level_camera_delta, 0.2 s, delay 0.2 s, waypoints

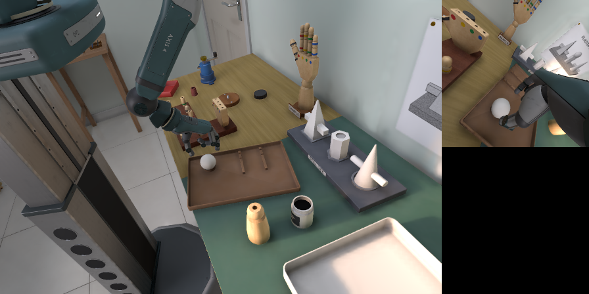R -139 518 603, 0 100 -1, 99 0 14, 41, tips 16 8 124, 15 85 125, 6 44 74. Camera 602, -11 65 76, 99 17 0

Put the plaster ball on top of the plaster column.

R501534501500500500501t500500500i500500500m500500500
